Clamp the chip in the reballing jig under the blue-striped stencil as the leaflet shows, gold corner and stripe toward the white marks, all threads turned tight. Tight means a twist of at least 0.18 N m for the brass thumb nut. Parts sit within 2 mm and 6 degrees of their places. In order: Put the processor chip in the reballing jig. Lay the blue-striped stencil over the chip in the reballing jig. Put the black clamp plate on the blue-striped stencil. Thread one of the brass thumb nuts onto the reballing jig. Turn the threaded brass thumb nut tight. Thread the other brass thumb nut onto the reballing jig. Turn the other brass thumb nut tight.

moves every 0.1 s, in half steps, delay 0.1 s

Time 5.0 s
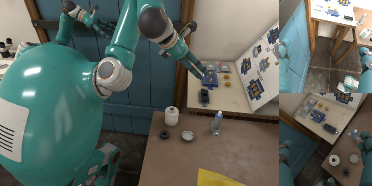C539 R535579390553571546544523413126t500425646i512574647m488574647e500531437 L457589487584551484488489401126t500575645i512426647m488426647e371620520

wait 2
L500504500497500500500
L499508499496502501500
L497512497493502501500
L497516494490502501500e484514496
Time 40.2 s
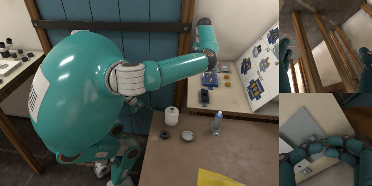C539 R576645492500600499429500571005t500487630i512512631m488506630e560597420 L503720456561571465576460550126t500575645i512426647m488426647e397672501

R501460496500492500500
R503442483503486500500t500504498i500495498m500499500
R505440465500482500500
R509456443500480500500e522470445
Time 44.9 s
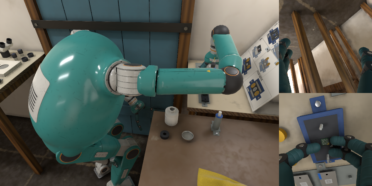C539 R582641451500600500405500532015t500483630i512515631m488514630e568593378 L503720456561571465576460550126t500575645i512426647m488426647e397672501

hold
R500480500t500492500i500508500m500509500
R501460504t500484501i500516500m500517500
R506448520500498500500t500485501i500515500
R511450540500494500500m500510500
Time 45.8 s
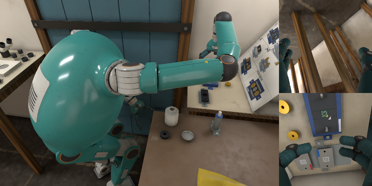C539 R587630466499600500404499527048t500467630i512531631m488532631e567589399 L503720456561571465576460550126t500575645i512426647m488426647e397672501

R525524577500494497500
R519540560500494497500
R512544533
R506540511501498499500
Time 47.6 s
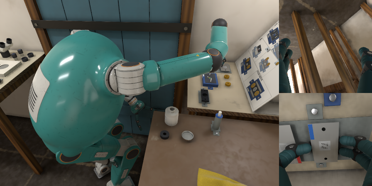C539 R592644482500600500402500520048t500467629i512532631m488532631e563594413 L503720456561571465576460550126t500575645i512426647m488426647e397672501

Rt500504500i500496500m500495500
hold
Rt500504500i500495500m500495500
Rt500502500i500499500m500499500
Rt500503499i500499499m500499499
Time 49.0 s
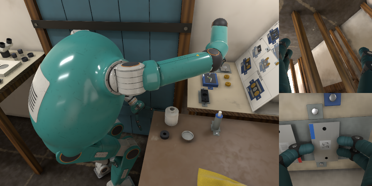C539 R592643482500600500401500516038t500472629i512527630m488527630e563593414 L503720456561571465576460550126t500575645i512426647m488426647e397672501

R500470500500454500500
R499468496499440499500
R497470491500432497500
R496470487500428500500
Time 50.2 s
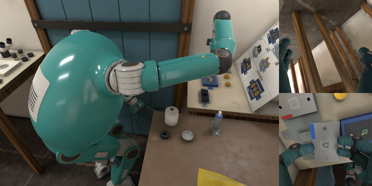C539 R588632469500600500476500403038t500472629i512527631m488527631e567588399 L503720456561571465576460550126t500575645i512426647m488426647e397672501

R490500467500426500500
R490498467499426499500
R490500467499428499500
R489500469500428500500
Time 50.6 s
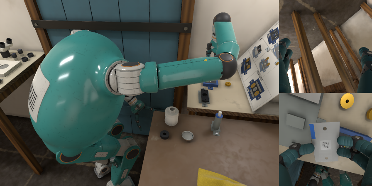C539 R585632462500600499530499405038t500472629i512527631m488527631e568588391 L503720456561571465576460550126t500575645i512426647m488426647e397672501

R489500469500428500500
R490500467500428500500
R490500467500426500500
R492500469500428500500
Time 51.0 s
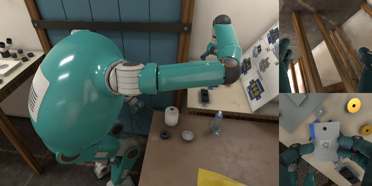C539 R583632455500600500575500434038t500472629i512527631m488527631e568589384 L503720456561571465576460550126t500575645i512426647m488426647e397672501

R492504472500430500500
R492510474500436500500
R494516483500452500500
R497518491500470500500
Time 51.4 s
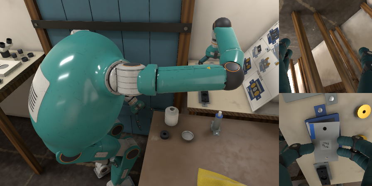C539 R582634450500600500597500474038t500472629i512527631m488527631e568590378 L503720456561571465576460550126t500575645i512426647m488426647e397672501

R500512497500486500500
R500504500
R500500500500500500500
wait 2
R500502500
R500508500
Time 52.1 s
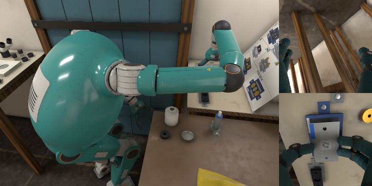C539 R582635450500600500598500480039t500472629i512527631m488527631e568590377 L503720456561571465576460550126t500575645i512426647m488426647e397672501

R499512501
R499512501
R500510500
R501510499
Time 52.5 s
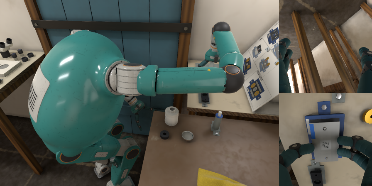C539 R581637450500600500598500480039t500472629i512527631m488527631e568591377 L503720456561571465576460550126t500575645i512426647m488426647e397672501

R500512500
R500512500
R500512500500498500500
R500510500e500496497
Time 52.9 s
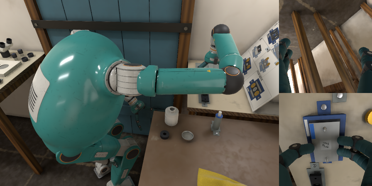C539 R581640450500600500598500480039t500472629i512527631m488527631e568592377 L503720456561571465576460550126t500575645i512426647m488426647e397672501

R500508500
hold
hold
hold
Ri500498499
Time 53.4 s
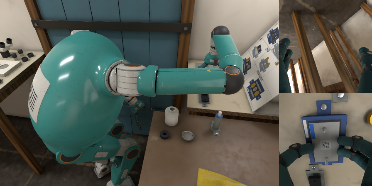C539 R581641450500600500598500481038t500472629i512527630m488527630e568592377 L503720456561571465576460550126t500575645i512426647m488426647e397672501

Rt500499500i500501500m500501500
Rt500497500i500503500m500503500
R500502500t500495500i500504500m500504500
Rt500495501i500504501m500505501
Rt500498501i500504501
Rm500504501
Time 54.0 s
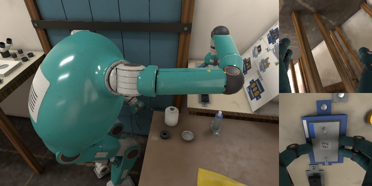C539 R581641450500600500598500481046t500467629i512530630m488530630e568592377 L503720456561571465576460550126t500575645i512426647m488426647e397672501

hold
Ri500502500
Ri500501500m500500501
Ri500500499
Ri500499500
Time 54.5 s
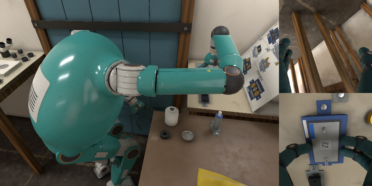C539 R581641450500600500598500481048t500467630i512532630m488532631e568592377 L503720456561571465576460550126t500575645i512426647m488426647e397672501

Rm500499500
R500490500i500499500
R500470500t500502500i500498500m500498500
R494452489t500503499i500497499m500497499
R483446469500502500500
R472460443i500499500m500499500
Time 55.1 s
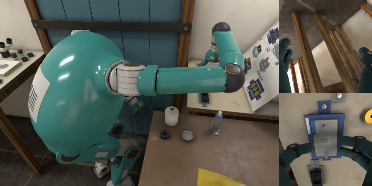C539 R581634448500600500598500481044t500469630i512530630m488530630e567588374 L503720456561571465576460550126t500575645i512426647m488426647e397672501

R462484422m500499500
R460502411
R458506409
R460514416500502500500
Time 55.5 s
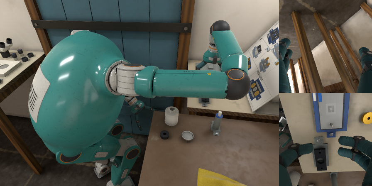C539 R573631431501600500598499480042t500470629i512530630m488529630e562584355 L503720456561571465576460550126t500575645i512426647m488426647e397672501

R464526426
R475538446
R489542474
R497532494
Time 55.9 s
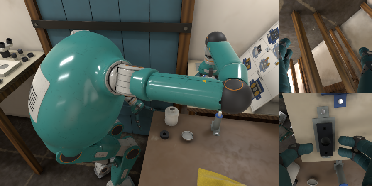C539 R566637417501600500598499479042t500470629i512530630m488529630e555582343 L503720456561571465576460550126t500575645i512426647m488426647e397672501

R500516500
hold
hold
hold
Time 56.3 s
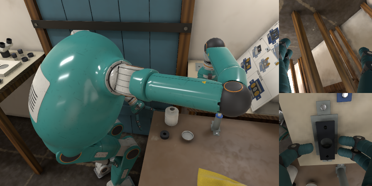C539 R566640417500600500598500479042t500470629i512530630m488529630e555582343 L503720456561571465576460550126t500575645i512426647m488426647e397672501

hold
R504506499
R506514500500498500500
R504516499
R501514499
R500508500
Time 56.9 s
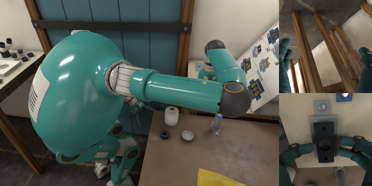C539 R566643417500600500598500480042t500470629i512530630m488529630e555583343 L503720456561571465576460550126t500575645i512426647m488426647e397672501

hold
hold
hold
Rt500505500i500495500m500495500
hold
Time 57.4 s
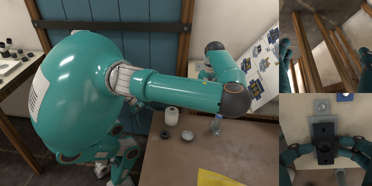C539 R566643417500600500598500480040t500471629i512529630m488528630e555584343 L503720456561571465576460550126t500575645i512426647m488426647e397672501

Ri500495500m500495500
Rt500502500i500495500m500495500
Rt500502500i500495500m500495500
Rt500502500i500495500m500495500
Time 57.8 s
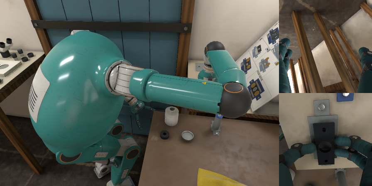C539 R566643417500600500598500480030t500475629i512522630m488522630e555584343 L503720456561571465576460550126t500575645i512426647m488426647e397672501

Rt500499500i500500501m500499500
Rt500501499i500499499m500499499
Rt500503498i500498498m500498498
Rt500505498i500497498m500497498
hold
